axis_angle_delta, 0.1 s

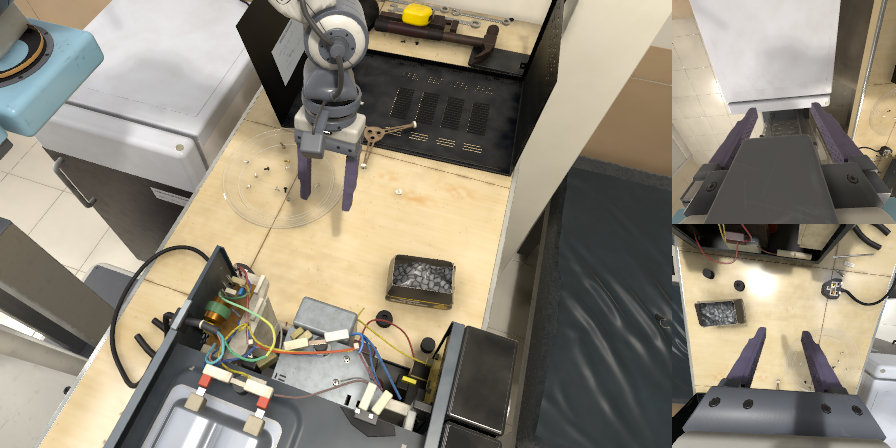R 301 -633 184, -20 1 -98, -1 100 1, 52. L 609 -26 289, 0 0 -100, 0 -100 0, 80. Camera -50 -788 732, 48 20 -85, 34 -94 -2

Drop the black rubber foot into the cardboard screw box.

right position: -2.7 -5.7 -3.9; rotation: -0.11 0.99 0.12 4.2; gripper: 4.7
left position: 0.0 0.0 0.0
